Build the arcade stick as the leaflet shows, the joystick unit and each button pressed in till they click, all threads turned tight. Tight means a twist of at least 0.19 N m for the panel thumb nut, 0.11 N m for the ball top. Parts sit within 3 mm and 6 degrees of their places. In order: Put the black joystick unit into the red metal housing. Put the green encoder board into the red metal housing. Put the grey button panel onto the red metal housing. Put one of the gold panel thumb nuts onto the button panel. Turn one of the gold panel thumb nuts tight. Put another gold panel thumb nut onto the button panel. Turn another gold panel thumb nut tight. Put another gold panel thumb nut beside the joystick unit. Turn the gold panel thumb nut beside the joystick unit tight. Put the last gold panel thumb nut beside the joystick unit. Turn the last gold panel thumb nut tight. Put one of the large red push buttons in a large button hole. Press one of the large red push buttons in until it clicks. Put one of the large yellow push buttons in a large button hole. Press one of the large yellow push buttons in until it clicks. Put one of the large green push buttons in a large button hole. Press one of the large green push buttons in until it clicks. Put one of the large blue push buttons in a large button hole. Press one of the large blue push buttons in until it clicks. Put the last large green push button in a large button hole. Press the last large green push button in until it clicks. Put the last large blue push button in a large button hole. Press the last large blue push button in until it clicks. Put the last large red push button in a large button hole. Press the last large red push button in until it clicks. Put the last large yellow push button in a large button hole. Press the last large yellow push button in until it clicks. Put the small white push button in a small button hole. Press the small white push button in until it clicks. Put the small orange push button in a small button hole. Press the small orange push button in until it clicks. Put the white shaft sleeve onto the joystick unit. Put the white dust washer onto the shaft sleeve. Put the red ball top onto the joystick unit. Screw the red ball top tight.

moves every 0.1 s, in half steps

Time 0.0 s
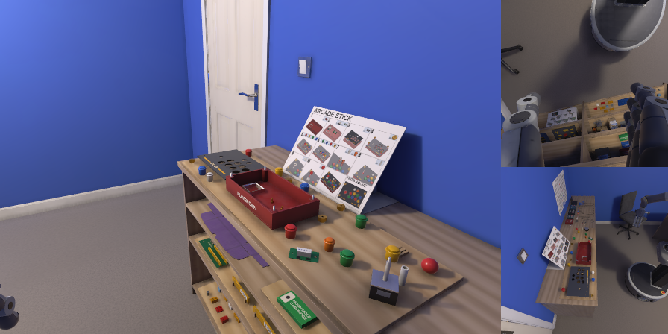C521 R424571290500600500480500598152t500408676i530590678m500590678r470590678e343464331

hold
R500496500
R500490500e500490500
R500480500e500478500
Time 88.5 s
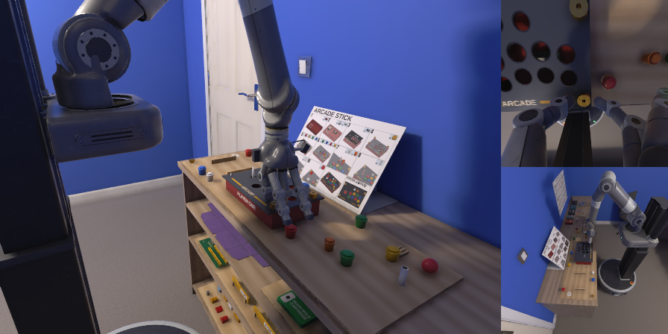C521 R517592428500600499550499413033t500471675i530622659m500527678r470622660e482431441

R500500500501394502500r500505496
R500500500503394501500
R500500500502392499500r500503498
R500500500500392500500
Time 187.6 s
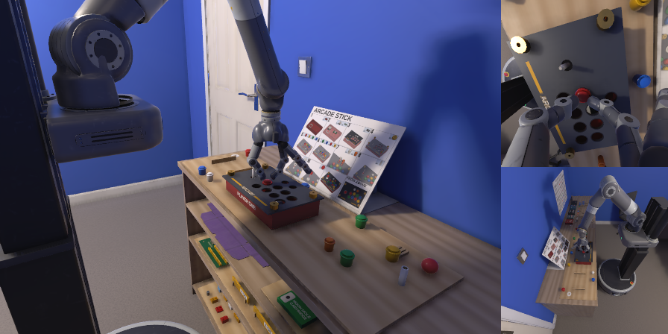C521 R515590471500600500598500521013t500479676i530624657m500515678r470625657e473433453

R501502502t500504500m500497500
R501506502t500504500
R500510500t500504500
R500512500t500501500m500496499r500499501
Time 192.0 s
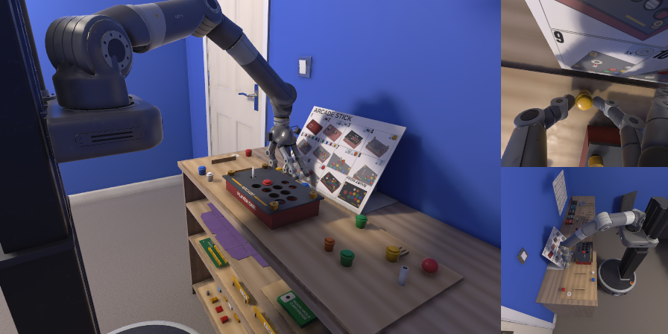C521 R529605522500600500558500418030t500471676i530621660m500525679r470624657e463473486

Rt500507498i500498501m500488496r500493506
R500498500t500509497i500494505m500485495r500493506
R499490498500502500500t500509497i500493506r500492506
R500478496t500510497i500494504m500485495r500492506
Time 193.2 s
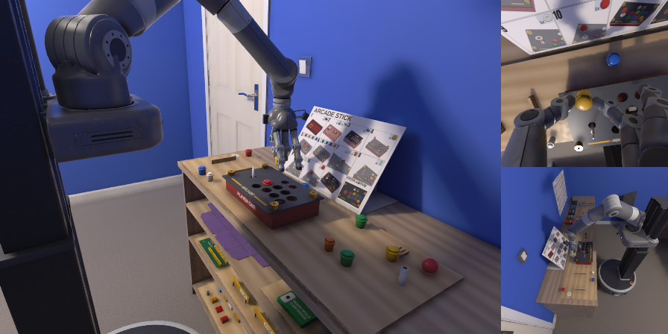C521 R526584494500600501522501403028t500472676i530600674m500523678r470600675e455448478

R488500391498540501500
R489502392498540501500
R489504397498538501500i500497501
R491508407498536501500
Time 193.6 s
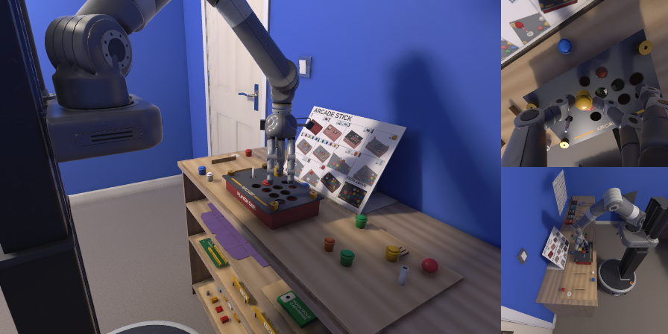C521 R523585471500600501492501400028t500472676i530596676m500523678r470599675e458442472

R492510432498526501500
R495512461497514499500
R497508483
R500502496500502500500
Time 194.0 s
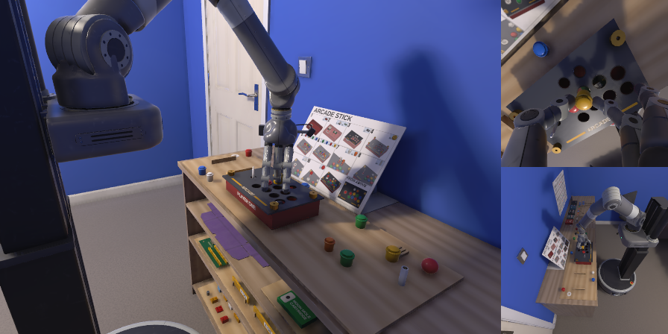C521 R522587463500600500482500402028t500472676i530595676m500523678r470599675e460441471

R500500500500500500500
R500500500
hold
R500504500
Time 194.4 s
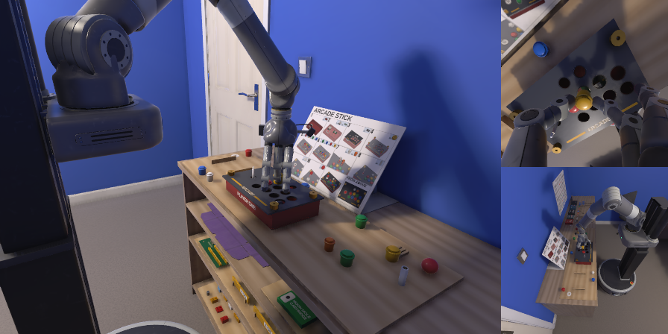C521 R522587463500600500483500402028t500472676i530595676m500523678r470599675e460441471

R499508498
R500514500
R500518500
R500520500
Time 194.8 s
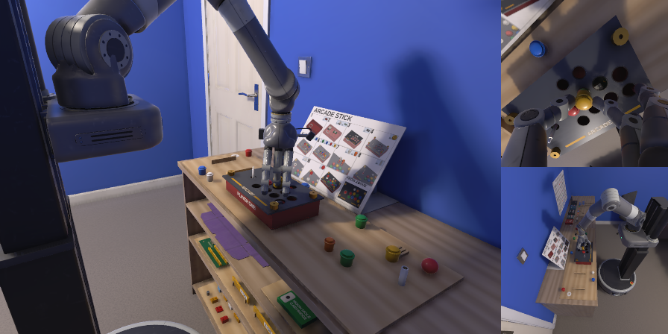C521 R522590463500600500483500402028t500472676i530595676m500523678r470599675e461443471

R500518500
R500514500
R500508500
R499504498
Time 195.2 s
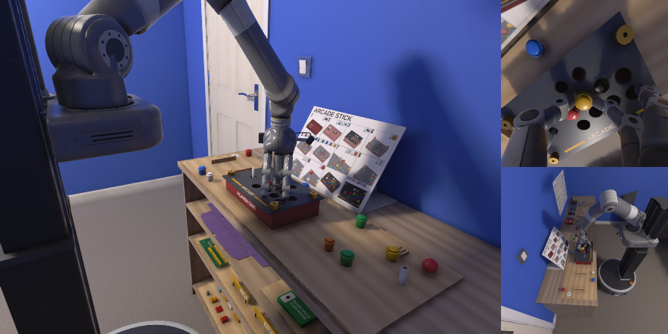C521 R522593463500600500483500402028t500472676i530595676m500523678r470599675e463445472

hold
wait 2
Rt500505499m500492498
Rt500501500m500499500
Rt500498500m500501500
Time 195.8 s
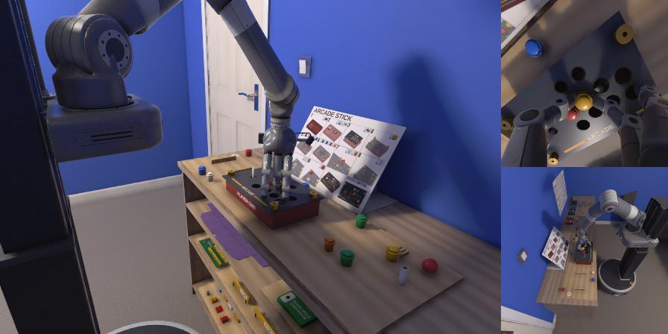C521 R522593463500600500483500402029t500472676i530595676m500524678r470599675e463445472

R500498500500498500500t500497500m500502500
R500496500t500496500m500503500
R500494500t500496500m500504500
R500492500t500498500i500508496m500505500r500507496
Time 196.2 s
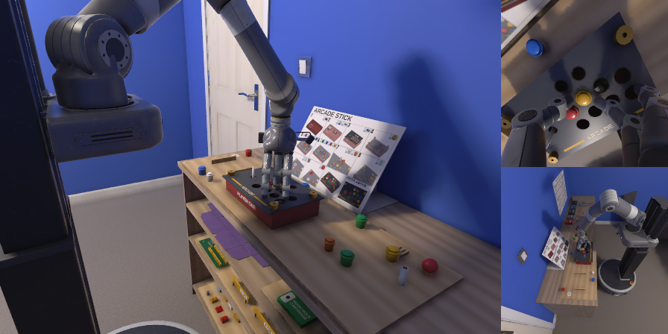C521 R522592463500600500483500401036t500468676i530595676m500527679r470599675e463445472

R502488499t500505500i500529481m500494500r500525482
R502488499t500505500m500494500
R500492500t500505500m500494499
Rt500505500m500494499
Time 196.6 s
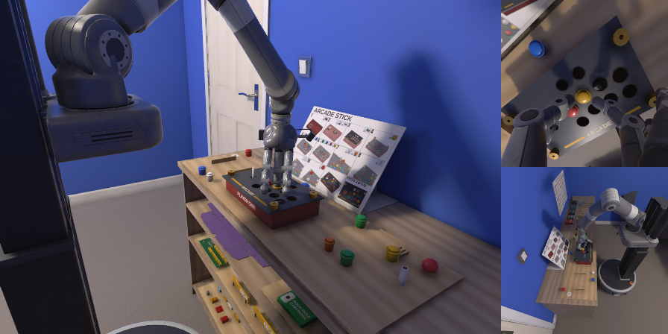C521 R522590463500600500483500401029t500471676i530622659m500523678r470622659e462443471

R500498500t500505500m500494500
Rt500505500m500495500
R501500497t500505500m500495500
Rt500505500m500495500
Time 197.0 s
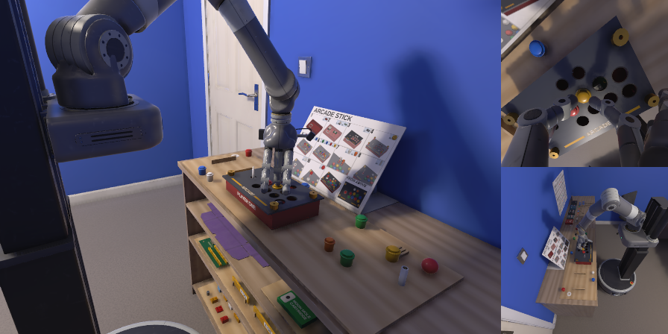C521 R522590463500600500483500401017t500477676i530624657m500517678r470624657e462443471

R499500498t500505500m500495500
R499502498t500505500m500497500
Rt500505500
R500506500t500502500m500497499
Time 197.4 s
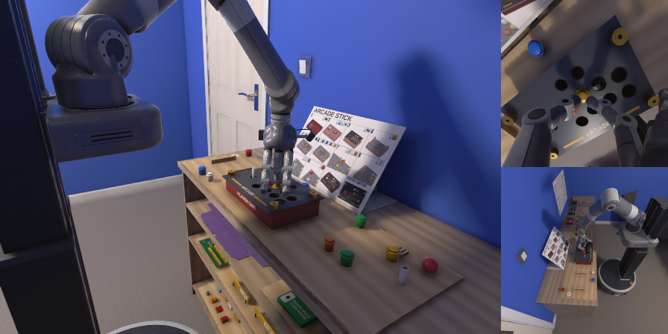C521 R522590462500600500483500401007t500483676i530624657m500513678r470624657e462443471

R500510500t500504498i500497503m500492497r500497503
R500512500t500501499i500501500m500498499r500501500
R500514500t500502500m500502500
R500516500i500501499m500498499
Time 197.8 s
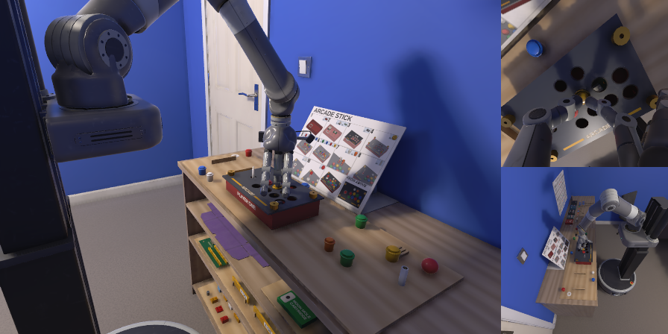C521 R522592462500600500483500401003t500485675i530624657m500511677r470625657e463444471

R500516500t500503500i500496503m500493498r500497502
Rt500506498i500493506m500486495r500495505
Rt500509497i500492506m500482493r500492506
Ri500492506r500493506
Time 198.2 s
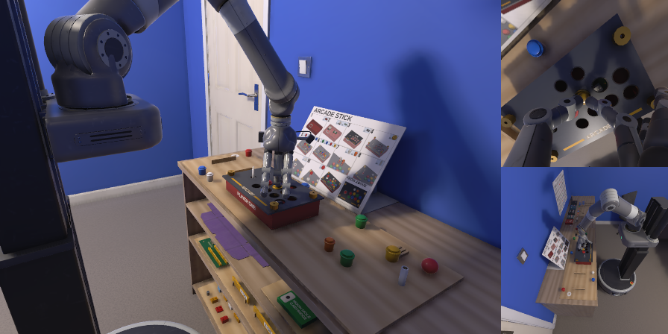C521 R522592462500600500483500401003t500486674i530618662m500512677r470617664e463444471

Ri500492506r500492506
R500514500i500492505m500483494r500492505
R500506500t500508497i500492505m500484494r500493505
R503496498500498500500i500494504m500485494
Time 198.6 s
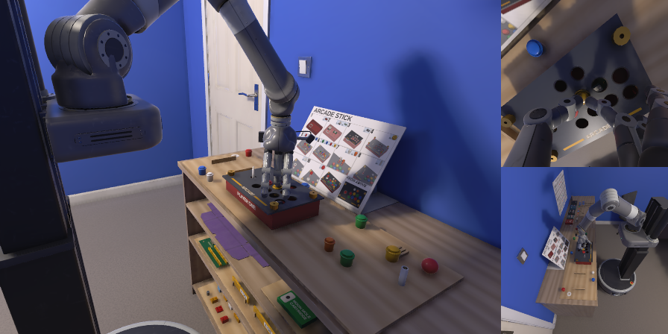C521 R522592462500600500483500401002t500485675i530608669m500511677r470608670e463444471

R517480490500484500500t500501498i500501499m500494496r500503498
R537464480500468500500t500489500i500512492m500510499r500512491
R561466466500446500500t500480501i500517487m500526502
R580482454500428500500t500480502i500515489m500525503r500510492
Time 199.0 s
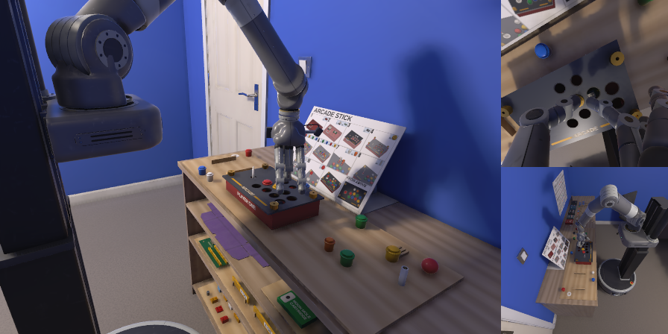C521 R530586458500600500508500400017t500477675i530617663m500518676r470616664e468441465

R593494449500418500500r500509492
R596498447500412500500
R595498445500412500500
R595500445500412500500
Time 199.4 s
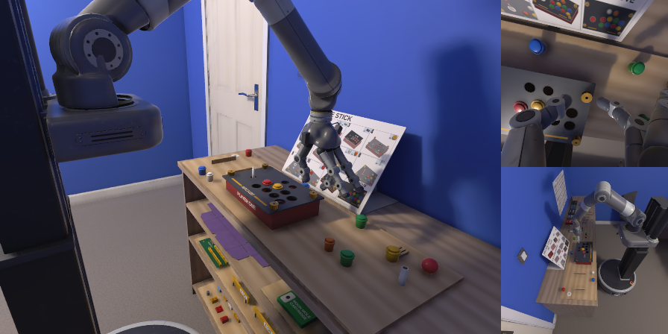C521 R551585446500600500568500427045t500465676i530625657m500533678r470624657e485443452

R595506448500414500500
R592514447502416499500e567538436
R585528451502422499500
R575538457502432499500
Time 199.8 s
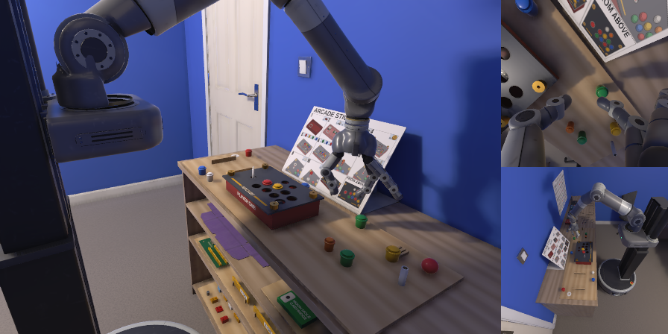C521 R571589435500600500598500482045t500465676i530625657m500533678r470625656e500451438

R556534469502450499500
R535524481502470499500
R515512493501486497500
hold
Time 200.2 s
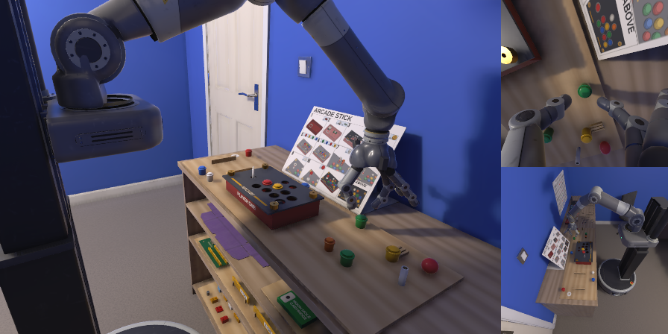C521 R580594430499600500600501510045t500465676i530625657m500533678r470625656e507459431

hold
hold
R500508500
R500516500
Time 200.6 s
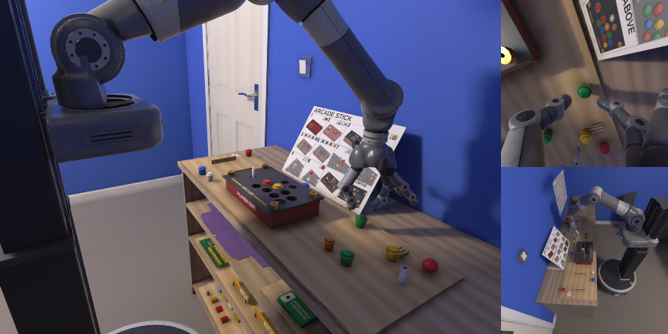C521 R580595430500600500600500510045t500465676i530625657m500533678r470625656e507459431

R500528500
R502536499
R500538500
R501532502t500504500m500496500
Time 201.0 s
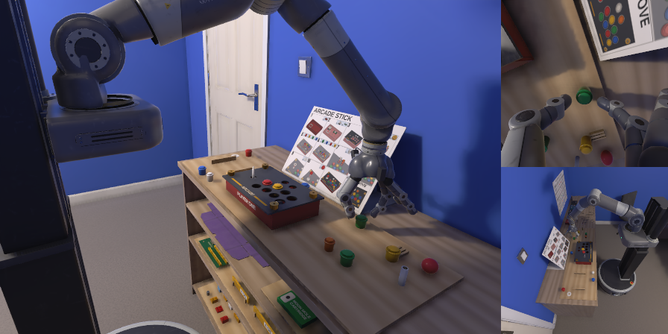C521 R580602430500600500600500509045t500465676i530625657m500533678r470625656e509464431

R498522501t500505500
R498512501500498500500t500505500m500496500
Rt500505500m500496500
R500502500500502500500t500505500m500496500
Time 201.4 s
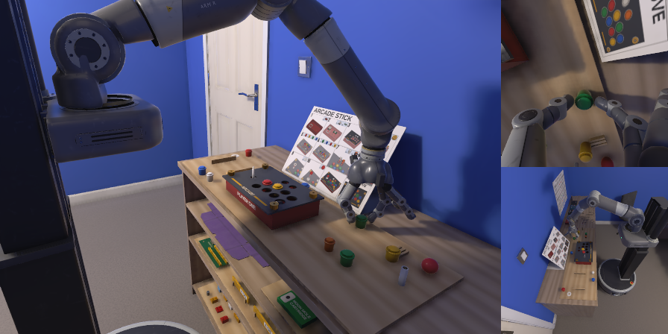C521 R580605430500600500599500510036t500470676i530625657m500529678r470625656e510466431

R500500500t500505500m500496500
Rt500505500m500496500
Rt500501499m500498499r500499501
Rt500504498i500497502m500492497r500496504
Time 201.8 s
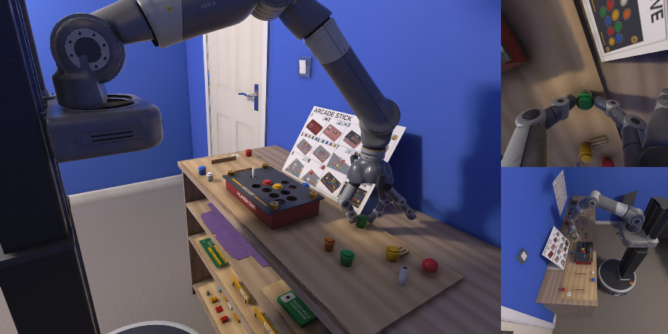C521 R580605430500600500600500509030t500473676i530625657m500527678r470625657e510466431

Rt500508497i500493506m500486495r500493506
R497492502t500509497i500490508m500486496r500493506
R490480503500498500500i500492506r500492506
R476464510500496500500i500495504r500492506
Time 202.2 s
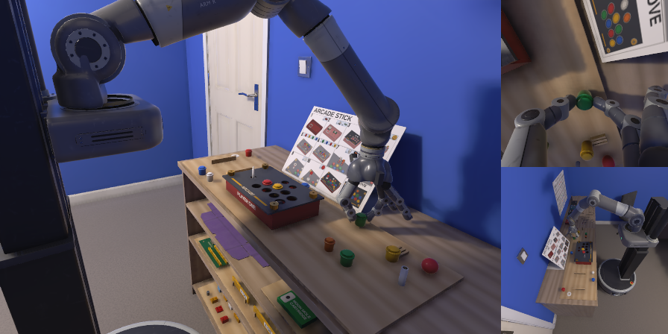C521 R579603431500600500600500510028t500473675i530611668m500525677r470617663e509464431

R460450519500494500500i500498501r500492506
R444442527500492500500r500492505
R432438531498490501500i500499500r500492505
R428440532498490501500i500495503r500492505
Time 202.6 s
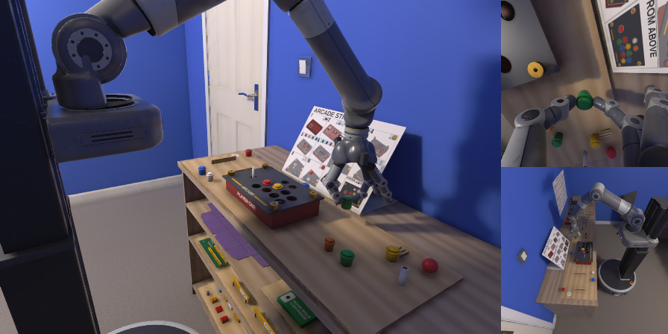C521 R567591436501600500599499516028t500474675i530608670m500525677r470607670e500449434

R426446533499490503500i500493504r500492505
R423460535499488503500
R419474537499488503500
R414488540499488503500i500496502r500499500
